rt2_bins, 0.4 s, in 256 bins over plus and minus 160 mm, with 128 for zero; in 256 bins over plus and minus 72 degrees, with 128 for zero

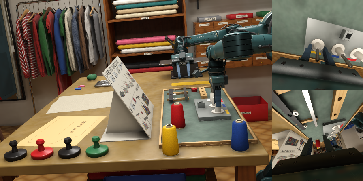R 494 -271 128, -2 70 -71, -100 -1 1, 36. L 374 40 68, 0 0 -100, 0 -100 0, 38. Base. Camera 539 1387 476, 12 -96 -24, -99 -10 -10

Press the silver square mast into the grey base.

0 128 128 90 128 128 128 172 128 131 171 128 128 128 87 128 128 128
